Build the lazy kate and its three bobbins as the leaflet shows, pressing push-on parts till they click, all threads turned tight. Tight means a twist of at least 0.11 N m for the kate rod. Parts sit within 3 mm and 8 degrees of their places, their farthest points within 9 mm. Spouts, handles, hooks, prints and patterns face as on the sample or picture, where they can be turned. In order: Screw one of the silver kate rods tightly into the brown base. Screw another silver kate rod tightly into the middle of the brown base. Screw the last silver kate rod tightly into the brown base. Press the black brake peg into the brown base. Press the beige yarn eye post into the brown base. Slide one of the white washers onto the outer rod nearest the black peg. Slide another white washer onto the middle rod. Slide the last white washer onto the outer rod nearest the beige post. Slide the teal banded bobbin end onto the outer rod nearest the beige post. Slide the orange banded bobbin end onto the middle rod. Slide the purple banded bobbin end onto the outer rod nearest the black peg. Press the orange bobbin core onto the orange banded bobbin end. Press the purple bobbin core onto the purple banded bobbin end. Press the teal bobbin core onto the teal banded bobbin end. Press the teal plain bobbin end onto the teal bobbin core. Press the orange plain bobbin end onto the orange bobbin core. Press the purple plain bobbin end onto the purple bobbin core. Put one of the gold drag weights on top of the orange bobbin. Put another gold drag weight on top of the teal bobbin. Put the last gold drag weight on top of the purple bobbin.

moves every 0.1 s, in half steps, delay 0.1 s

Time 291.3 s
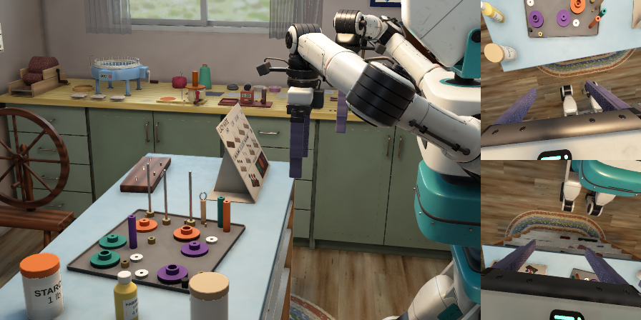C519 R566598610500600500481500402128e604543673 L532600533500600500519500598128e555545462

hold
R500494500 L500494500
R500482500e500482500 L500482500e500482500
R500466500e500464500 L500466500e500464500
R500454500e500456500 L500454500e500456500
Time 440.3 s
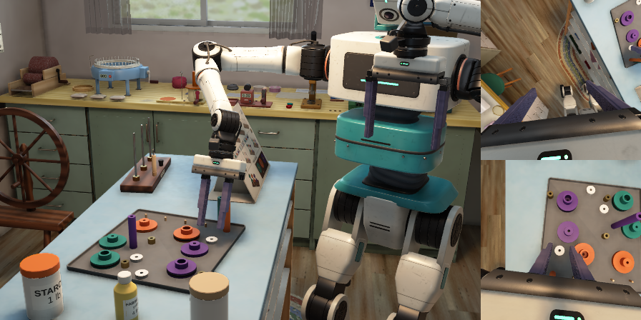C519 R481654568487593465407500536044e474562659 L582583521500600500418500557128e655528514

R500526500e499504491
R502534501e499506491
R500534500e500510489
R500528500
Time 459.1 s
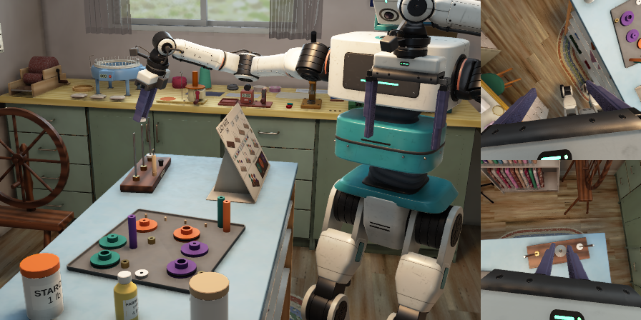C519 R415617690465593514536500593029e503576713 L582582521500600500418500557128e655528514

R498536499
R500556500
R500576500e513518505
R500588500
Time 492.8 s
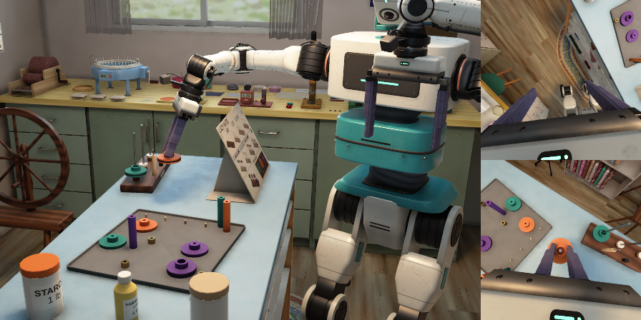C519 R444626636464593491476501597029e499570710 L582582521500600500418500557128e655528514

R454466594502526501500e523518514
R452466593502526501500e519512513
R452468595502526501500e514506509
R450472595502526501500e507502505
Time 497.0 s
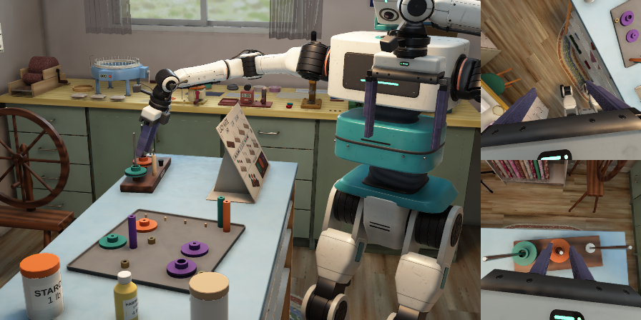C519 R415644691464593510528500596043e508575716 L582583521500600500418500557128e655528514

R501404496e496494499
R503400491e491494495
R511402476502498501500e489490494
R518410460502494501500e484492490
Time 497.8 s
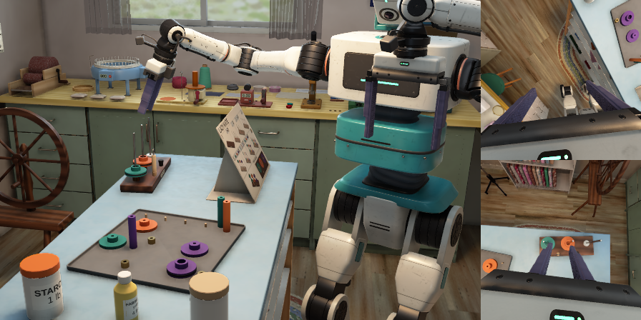C519 R423605676463593508522500597043e503571713 L582583521500600500418500557128e655528514

R537492418501492498500
R536530417501492498500e484498486
R531558424498492499500
R529570430498494499500
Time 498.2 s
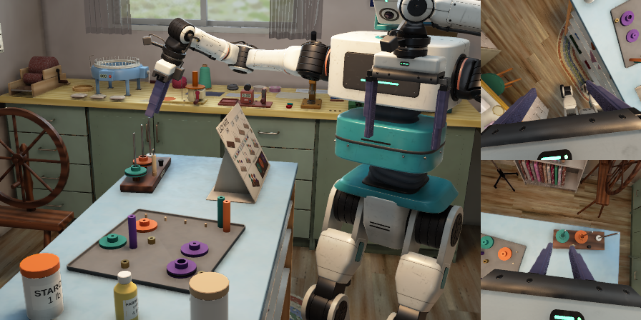C519 R431605658463593507516499599043e499569710 L582582521500600500418500557128e655528514

R530576432498494499500
R529574430498492499500
R529564423498492499500
R531552418500492500500
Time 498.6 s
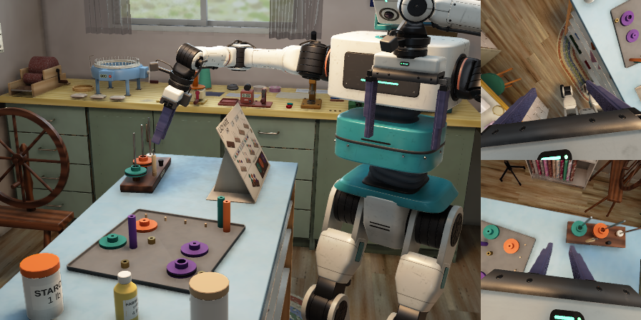C519 R438622642463593505511500599043e496567708 L582583521500600500418500557128e655528514

R534540410500490500500
R534530404498490499500
R532524403498490499500
R530524402500490500500
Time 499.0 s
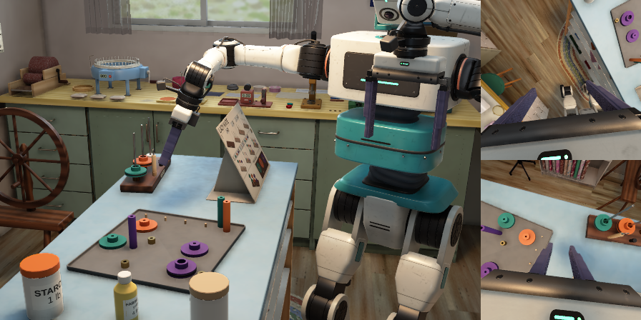C519 R445630622462593502505500600043e486563696 L582582521500600500418500557128e655528514

R528524402500490500500
R529522400498490499500e466484410
R529522400498490499500e472480405
R526520401498490499500e478490405
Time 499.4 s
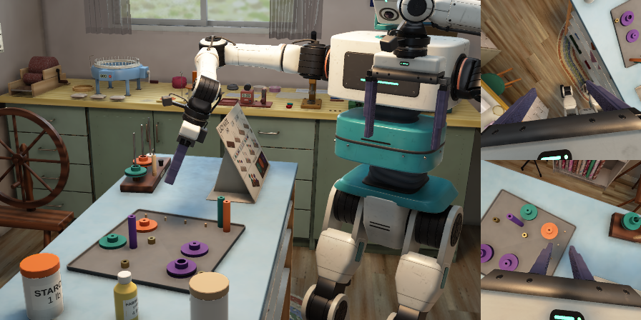C519 R452636599462593499497500600043e477559676 L582582521500600500418500557128e655528514

R524522400500490500500e485500405
R524524400500490500500e492500404
R523522400498490499500e500500404
R521522399498490499500
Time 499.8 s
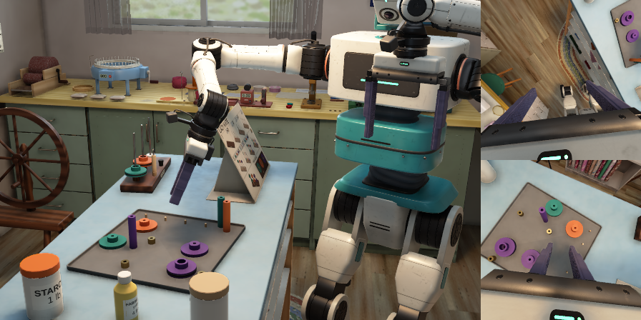C519 R458641577463593497490499599043e474558654 L582583521500600500418500557128e655528514

R519522398498490499500
R519522398498490499500
R517522398499490502500
R514522401499492502500
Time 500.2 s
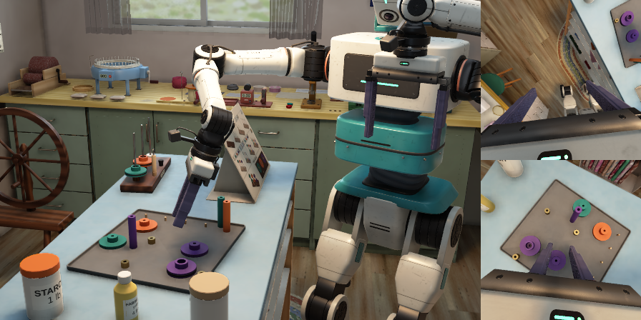C519 R462646554463593494483500598043e476560632 L582582521500600500418500557128e655529514

R512518413498492499500
R510514429498492499500
R507510451
R502508469497496501500
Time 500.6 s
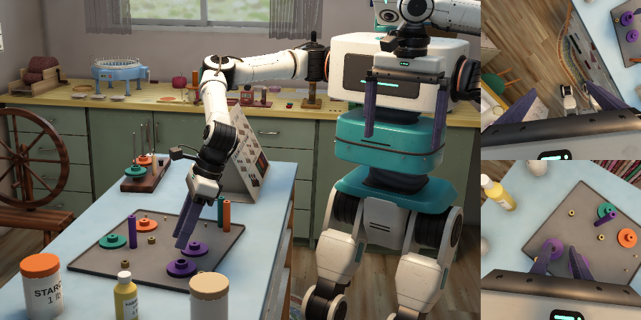C519 R465650536464593492477499597043e484565615 L582582521500600500418500557128e655529514

R500504481
R500502489
R500500494
R501500498
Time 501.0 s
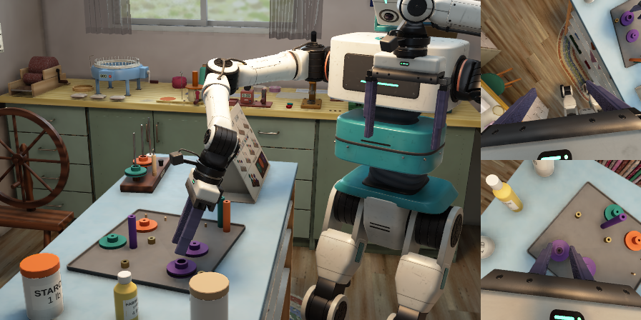C519 R465651532464593491476500597043e486566611 L582582521500600500418500557128e655529514

hold
hold
hold
R500512500
R500526500
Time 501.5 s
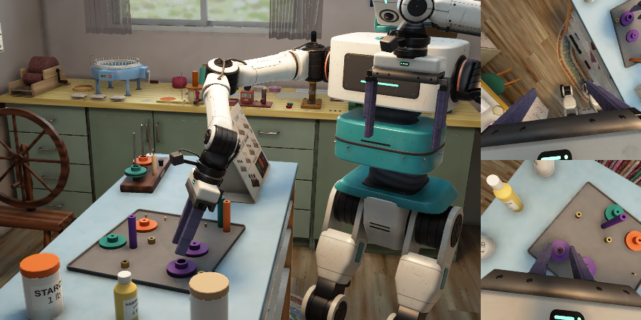C519 R465651532464593491476500597043e486566610 L582583521500600500418500557128e655529514

R500534500
R500534500
R500528500
R501518498
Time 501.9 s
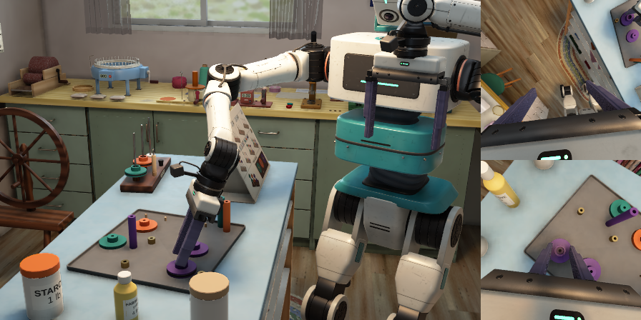C519 R465658532464593491476500597043e487570609 L582583521500600500418500557128e655529514

R500512500
R500508500
hold
hold
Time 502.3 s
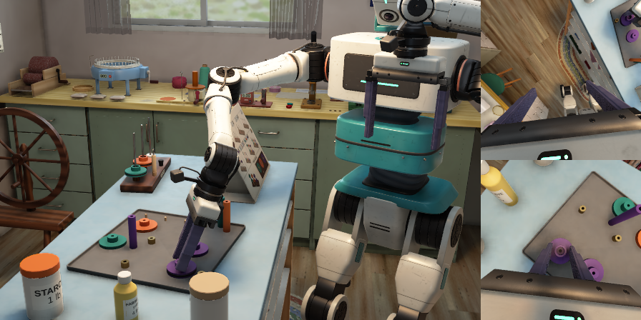C519 R465661532464593491476500597043e488572609 L582582521500600500418500557128e655529514

R500500500500500500460
R500500500500500500460
R500500500500500500460
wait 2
R500500500500500500490
R500500500500500500490
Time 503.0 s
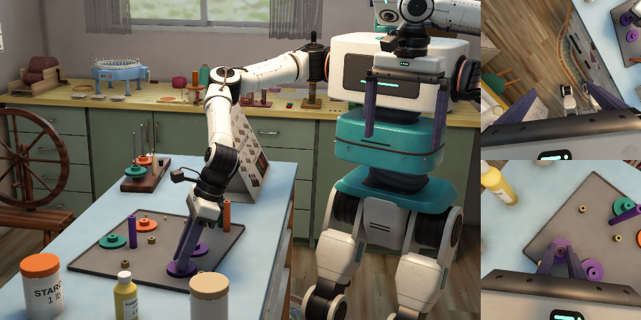C519 R465661532464593491476500597028e488572609 L582583521500600500418500557128e655529514

R500500500500500500490
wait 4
R499482502
R500462506
R494442523
R488434545e468452548
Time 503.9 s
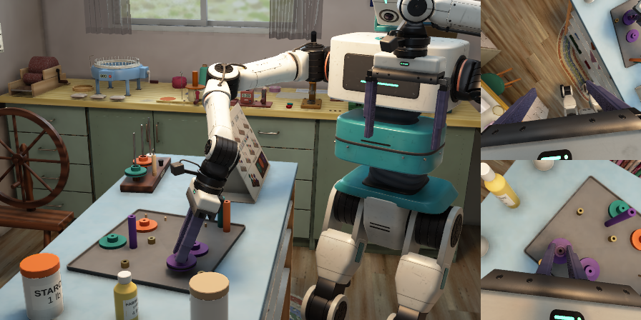C519 R465655533464593491476500597028e487570610 L582583521500600500418500557128e655529514

R482444570
R475462589503498499500
R472474596
R474476599
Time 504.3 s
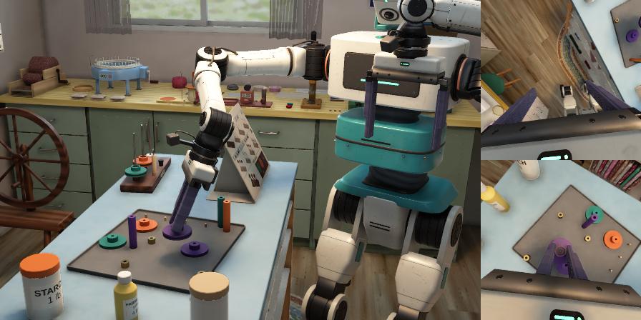C519 R460644550464593490475500597028e478561625 L582583521500600500418500557128e655528514

R476476600500498500500
R474476599
R472476596
R474476597
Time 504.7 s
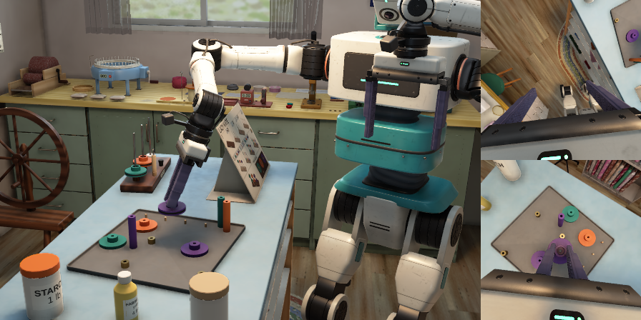C519 R455638572464593489474501596028e474558649 L582583522500600500418500557128e655528514

R474476597502498501500
R474476597
R474476597
R474476597
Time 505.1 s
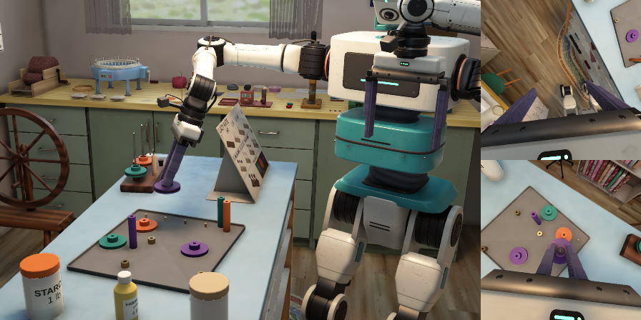C519 R449633594464592489473500596028e476559672 L582583521500600500418500557128e655528514

R474476597
R474476599503498499500
R474476599
R474476597500498500500e555528572
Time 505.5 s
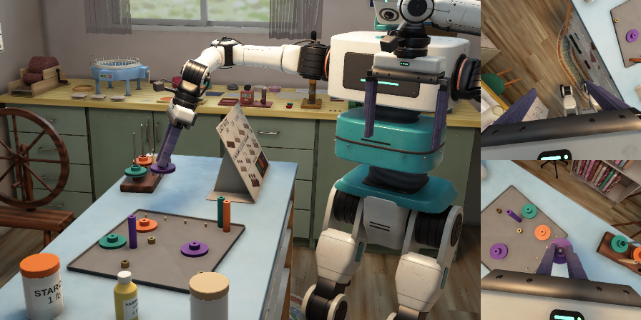C519 R443627616464593489472500596028e485562693 L582583521500600500418500557128e655528514

R474476597e555530566
R474476597e552528552
R474474597e550524545
R472474596e549522541
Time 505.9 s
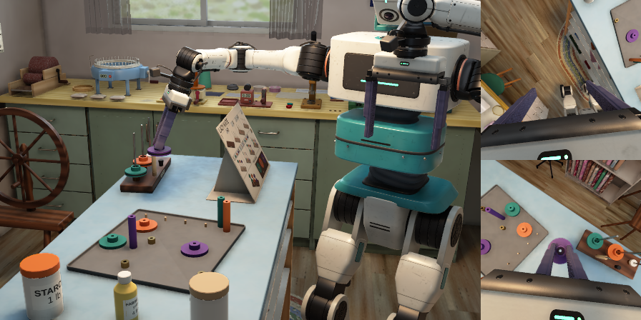C519 R437622638464593489471500596028e497568709 L582582521500600500418500557128e655529514

R474474597502498501500e546522533
R474474597
R474474597
R474476597
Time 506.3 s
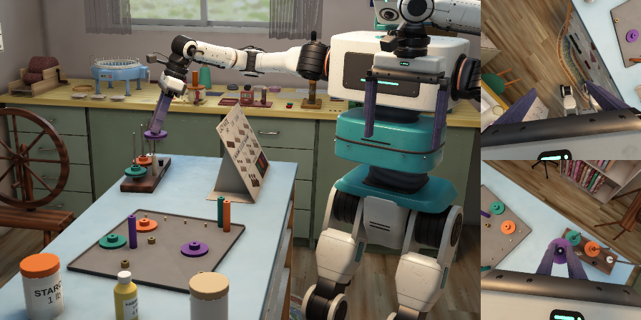C519 R431616659464593488470500595028e508573716 L582582521500600500418500557128e655528514

R472476596500498500500e521510512
R472478596e516510508
R474482599e513504507
R473490601502500501500e509498505
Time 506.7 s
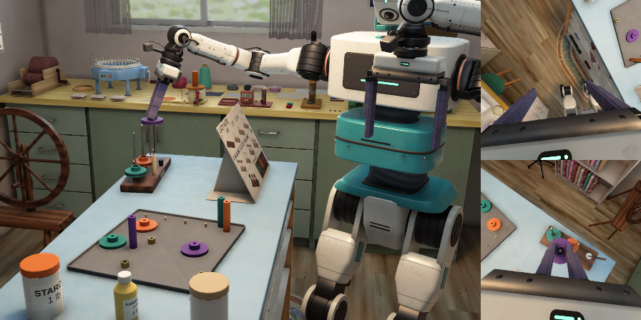C519 R425611681465593487469501595028e513575719 L582582521500600500418500557128e655528514

R474500599502498501500e505496504
R474506597e502500501
R476508585
R482510568
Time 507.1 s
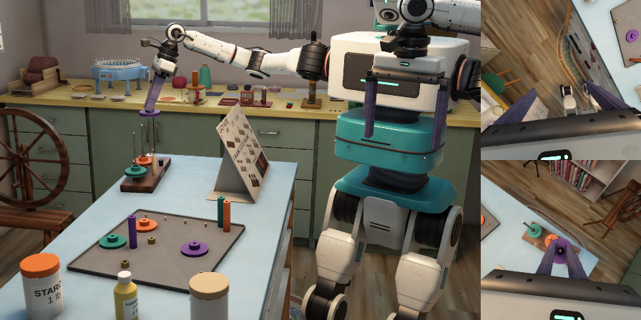C519 R420611703465593487468501595028e514575720 L582583521500600500418500557128e655528514

R488506547
R489504530
R493502519502500501500
R497502509
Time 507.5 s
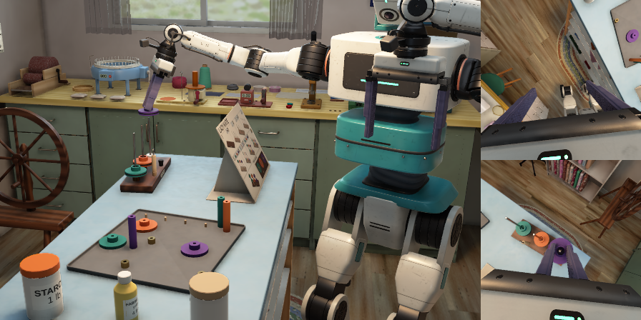C519 R417613713465593488468500595028e512573719 L582582521500600500418500557128e655528514

R499500504
hold
hold
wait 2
R502512501
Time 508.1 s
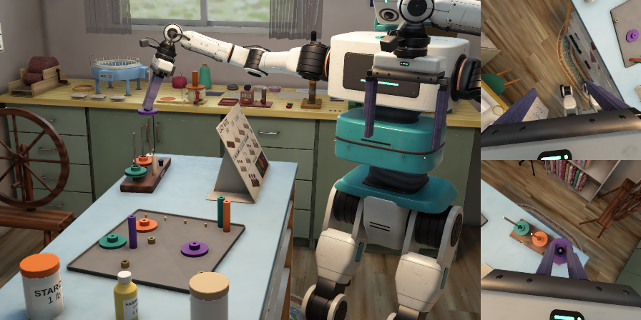C519 R417613714465593488468500595028e512573719 L582582521500600500418500557128e655528514

R502524501
R500528500
R500532500
R500552500e506520500
